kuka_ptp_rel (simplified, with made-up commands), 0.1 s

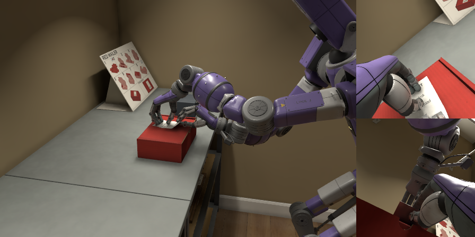R joints 57 12 -48 97 -75 -55 89, 635 -33 897, 94 -6 -34, 33 -11 94, 0, tips 15 42 123, 19 52 125, 4 52 125, -12 48 121. L joints 104 2 -56 60 36 -73 32, 697 -51 890, 4 -1 -100, -96 26 -4, 15, tips 14 -32 123, 21 -61 124, 4 -64 125, -12 -67 122. Torso joints 330. Base. Camera 543 1144 1385, 8 -92 -37, -100 -8 0

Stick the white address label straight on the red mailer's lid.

R: PTP_REL {A1 0.06, A2 0.04, A3 -0.04, A4 -0.53, A5 0.05, A6 0.29, A7 0.22}
R: SET_index({index_x 0.2, index_y 2.7, index_z 1.3})
L: GRIP(14.6)
L: SET_thumb({thumb_x 0.1, thumb_y 1.6, thumb_z 0.7})
